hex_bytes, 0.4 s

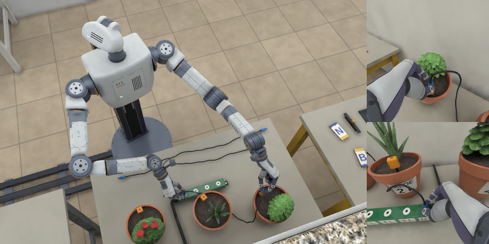R -20 1471 422, 66 75 -2, -3 0 -100, 1, tips 17 36 124, 16 59 125, 7 45 63, -10 43 56, -22 42 51. L 343 1333 403, -21 76 -61, -93 4 37, 1, tips 17 -36 124, 16 -59 125, 7 -45 63, -10 -43 56, -22 -41 51. Base. Camera 1540, -1 87 49, 100 1 0

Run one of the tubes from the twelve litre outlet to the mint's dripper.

7FC801802800800800FFF7ED8007FE8057F77F28008008008008008008008008008378037AD7F679E7F8F0E81999D8A87CA64C8C5800800800800800800800800800800800800
